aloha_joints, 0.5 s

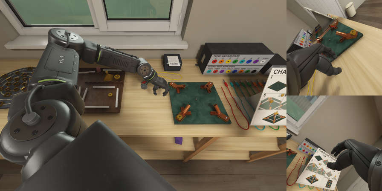R joints 86 92 -81 126 64 -19 30, 511 -289 371, 58 27 -76, 69 32 64, 28, tips 13 19 105, 20 59 105, 5 60 105, -8 34 55, -18 33 50. L joints 88 64 -117 100 100 -26 -24, 501 255 83, 0 0 -100, -64 77 0, 31, tips 13 -17 105, 20 -61 105, 5 -61 105, -8 -34 55, -18 -32 50. Torso joints 741. Base. Head 40 52. Camera 110 48 624, 47 40 -79, 64 -77 0
[1.534, 1.112, -2.045, 1.748, 1.738, -0.452, -0.419, 0.39, 0.013, -0.017, 0.105, 0.020, -0.061, 0.105, 0.005, -0.061, 0.105, -0.008, -0.034, 0.055, -0.018, -0.032, 0.050, 1.498, 1.609, -1.414, 2.204, 1.116, -0.330, 0.522, 0.35, 0.013, 0.019, 0.105, 0.020, 0.059, 0.105, 0.005, 0.060, 0.105, -0.008, 0.034, 0.055, -0.018, 0.033, 0.050, 0.741, 0.000, 0.000, 0.000, 0.698, 0.909]

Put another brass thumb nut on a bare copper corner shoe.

[1.605, 1.258, -2.118, 1.640, 1.287, -0.437, 0.382, 0.39, 0.013, -0.017, 0.105, 0.020, -0.061, 0.105, 0.005, -0.061, 0.105, -0.008, -0.034, 0.055, -0.018, -0.032, 0.049, 1.498, 1.608, -1.414, 2.203, 1.116, -0.332, 0.522, 0.35, 0.013, 0.019, 0.105, 0.020, 0.059, 0.105, 0.005, 0.060, 0.105, -0.008, 0.034, 0.055, -0.018, 0.033, 0.050, 0.741, 0.000, 0.000, 0.000, 0.696, 0.909]
